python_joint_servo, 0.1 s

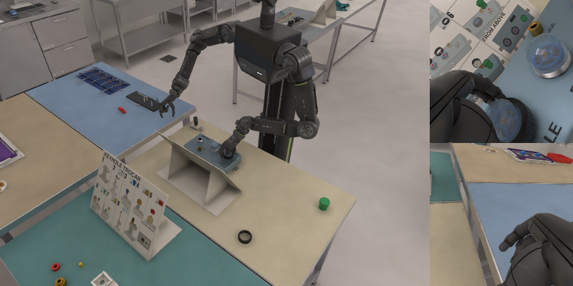R joints -2 70 -38 109 8 -30 106, 439 -332 160, 22 41 -88, 88 -47 0, 32, tips 13 8 104, 13 70 105, 5 37 62, -8 34 55, -18 33 50. L joints -6 26 -56 111 -22 -63 58, 305 50 71, 0 0 -100, -99 17 0, 56, tips 13 -5 105, 20 -74 105, 6 -74 105, -8 -34 55, -18 -32 50. Torso joints 923. Base. Camera 1054 987 1154, -44 -62 -64, -81 59 -2
right.servo_j([-0.030, 1.219, -0.665, 1.905, 0.136, -0.532, 1.854])
right.gripper.move(0.032)
right.move_thumb(0.013, 0.008, 0.104)
right.move_index(0.013, 0.070, 0.105)
right.move_middle(0.005, 0.037, 0.062)
right.move_ring(-0.008, 0.034, 0.055)
right.move_little(-0.018, 0.033, 0.050)
left.servo_j([-0.107, 0.456, -0.976, 1.941, -0.379, -1.101, 1.004])
left.gripper.move(0.056)
left.move_thumb(0.013, -0.005, 0.105)
left.move_index(0.020, -0.074, 0.105)
left.move_middle(0.006, -0.074, 0.105)
left.move_ring(-0.008, -0.034, 0.055)
left.move_little(-0.018, -0.032, 0.050)
torso.move(0.923)
base.move(0.000, 0.000, 0.000)

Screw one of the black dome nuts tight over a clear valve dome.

right.servo_j([-0.029, 1.218, -0.666, 1.904, 0.137, -0.532, 1.853])
right.move_index(0.013, 0.071, 0.105)
right.move_little(-0.018, 0.033, 0.049)
left.servo_j([-0.025, 0.541, -1.045, 1.949, -0.252, -1.003, 0.891])
left.gripper.move(0.038)
left.move_thumb(0.014, -0.024, 0.103)
left.move_index(0.019, -0.065, 0.105)
left.move_middle(0.005, -0.063, 0.104)
left.move_ring(-0.008, -0.034, 0.052)
left.move_little(-0.017, -0.032, 0.048)
